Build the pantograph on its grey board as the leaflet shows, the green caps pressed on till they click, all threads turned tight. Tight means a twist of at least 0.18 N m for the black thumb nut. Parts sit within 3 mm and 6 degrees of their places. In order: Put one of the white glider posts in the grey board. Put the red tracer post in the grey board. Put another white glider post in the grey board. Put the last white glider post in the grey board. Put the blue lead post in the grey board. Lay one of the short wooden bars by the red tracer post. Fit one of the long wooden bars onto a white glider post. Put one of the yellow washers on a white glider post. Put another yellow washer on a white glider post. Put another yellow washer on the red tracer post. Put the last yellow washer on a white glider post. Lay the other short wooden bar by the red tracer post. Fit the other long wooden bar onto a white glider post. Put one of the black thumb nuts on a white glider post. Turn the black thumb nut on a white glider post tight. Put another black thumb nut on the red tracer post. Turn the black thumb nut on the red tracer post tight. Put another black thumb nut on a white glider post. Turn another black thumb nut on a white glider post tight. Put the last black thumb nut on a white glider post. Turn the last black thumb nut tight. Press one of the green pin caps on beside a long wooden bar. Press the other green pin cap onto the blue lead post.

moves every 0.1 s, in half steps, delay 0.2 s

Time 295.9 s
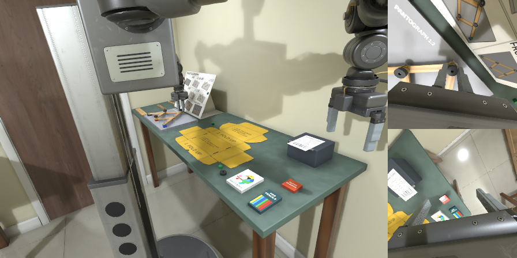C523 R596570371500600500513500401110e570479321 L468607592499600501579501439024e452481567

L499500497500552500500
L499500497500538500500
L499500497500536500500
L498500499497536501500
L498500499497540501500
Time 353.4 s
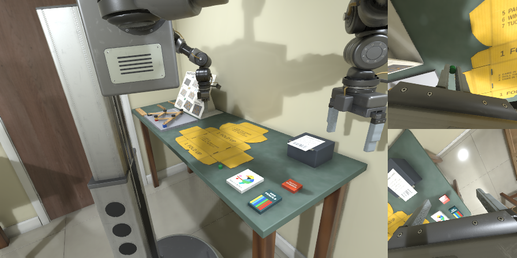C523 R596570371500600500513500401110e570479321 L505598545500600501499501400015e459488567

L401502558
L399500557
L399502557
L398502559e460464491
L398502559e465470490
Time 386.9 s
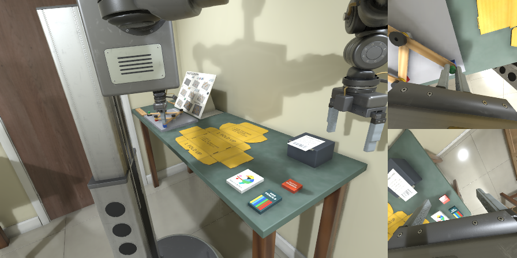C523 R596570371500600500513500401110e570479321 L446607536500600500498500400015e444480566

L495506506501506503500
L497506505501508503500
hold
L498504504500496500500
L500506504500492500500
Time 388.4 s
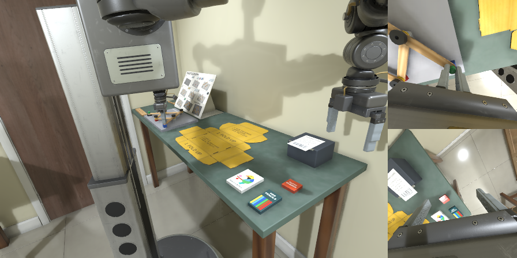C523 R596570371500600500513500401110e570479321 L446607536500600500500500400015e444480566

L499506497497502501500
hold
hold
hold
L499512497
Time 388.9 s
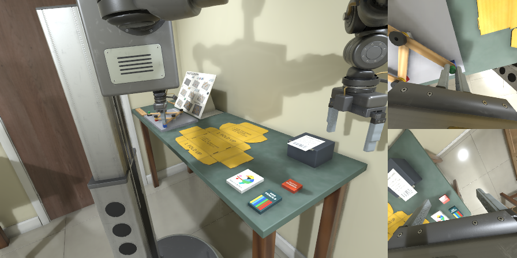C523 R596570371500600500513500401110e570479321 L446607536500600500498500400015e444480566

L499516497497498501500
L499520497497496501500
L499524497
L499522497
hold
hold
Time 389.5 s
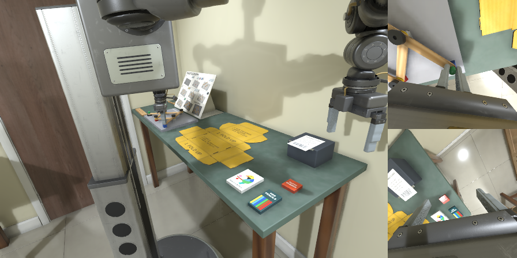C523 R596570371500600500513500401110e570479321 L446607536500600500500500400015e445481566

L499502502500500500500
hold
hold
hold
L500500500
hold
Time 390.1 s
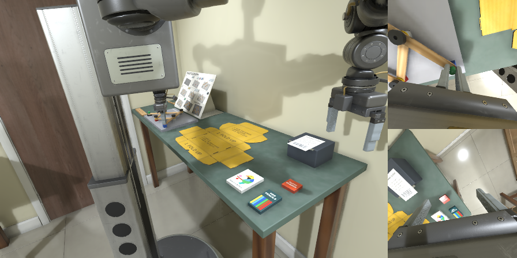C523 R596570371500600500513500401110e570479321 L446607536500600500500500400015e445481566

L500500500
hold
hold
L500500500500500500510
hold
hold
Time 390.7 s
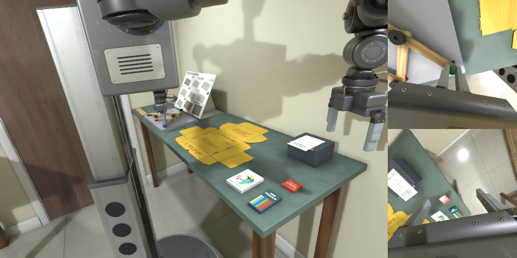C523 R596570371500600500513500401110e570479321 L446607536500600500500500400015e445481566

hold
L498498499
L497494497497500501500
L497486497
L499478497
L501480498
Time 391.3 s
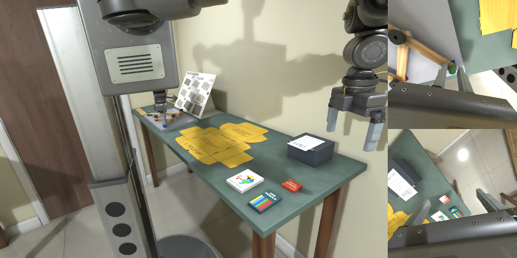C523 R596570371500600500513500401110e570479321 L446606535500600499500499400025e444479566

hold
hold
L500500500
L500500500500500500475
hold
hold
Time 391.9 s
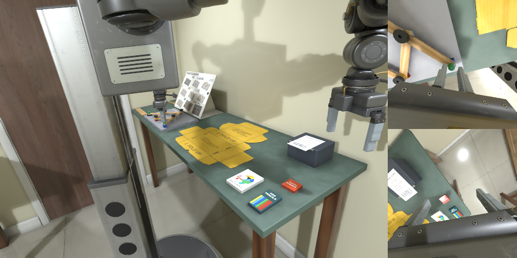C523 R596570372500600500513500401110e570479321 L446603535500600499500499400025e443477566

hold
hold
hold
hold
hold
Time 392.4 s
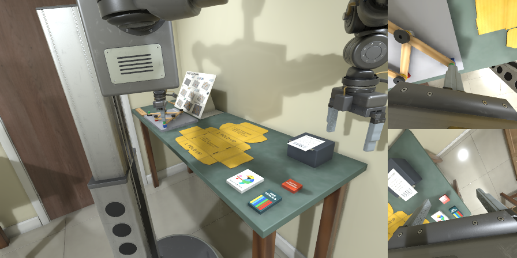C523 R596570371500600500513500401110e570479321 L446603535500600499500499400000e443477566

L499502502
L499506502500502500500
L499512502
L499516502
L499520502503500499500
L500524504
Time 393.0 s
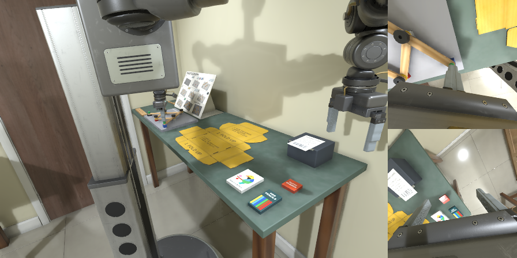C523 R596570371500600500513500401110e570479321 L446603535500600499499499400000e443477566

L500526504
L500530504497502501500
L500532504
L500504504500500500500
L498504504498500499500
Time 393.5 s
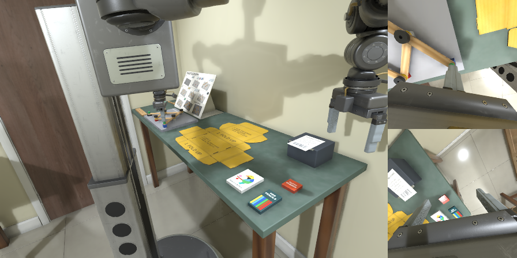C523 R596571370500600500513500401110e570479321 L446604535500600501498501400000e443478566

hold
hold
hold
hold
L499504502
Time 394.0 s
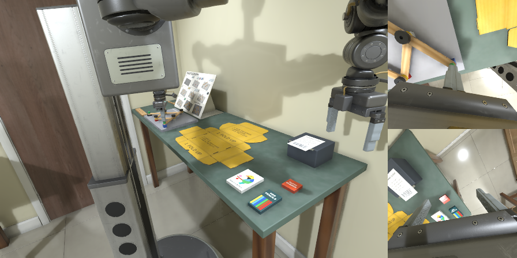C523 R596570371500600500513500401110e570479321 L446604536500600500499500400000e443477566

hold
hold
L499504497
L499500497
L498482499
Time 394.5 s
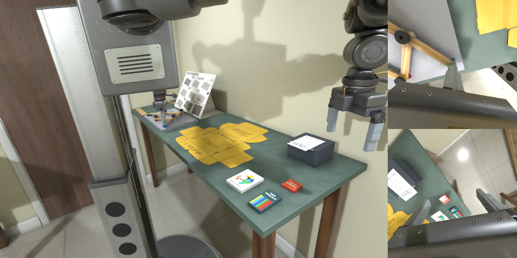C523 R596570371500600500513500401110e570479321 L446604536500600500498500400000e443477566

L499456502500500500540
L500432500
L501424498
L499436497
L500456500
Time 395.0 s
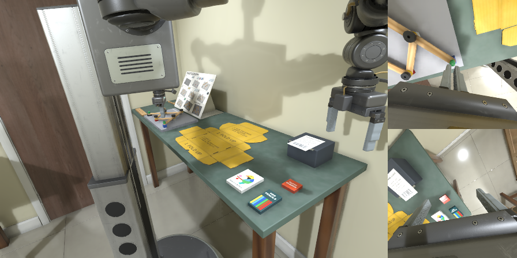C523 R596570372500600500513500401110e570479321 L446593536500600500498500400022e437464563

L501480503
L502494501500500500500
L500500500
hold
hold
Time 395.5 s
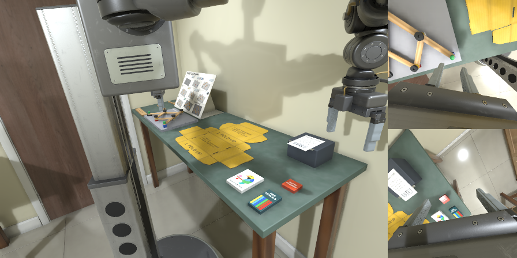C523 R596570372500600500513500401110e570479321 L446585535500600501498501400040e435458561

hold
hold
hold
hold
hold
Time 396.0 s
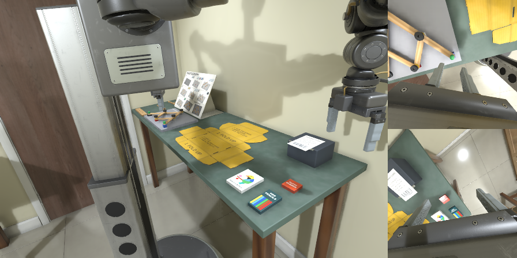C523 R596570371500600500513500401110e570479321 L446585535500600501498501400040e435458561

hold
hold
hold
hold
hold
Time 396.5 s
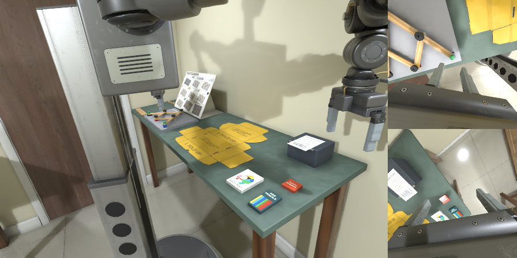C523 R596570371500600500513500401110e570479321 L446585535500600501498501400040e435458561

done
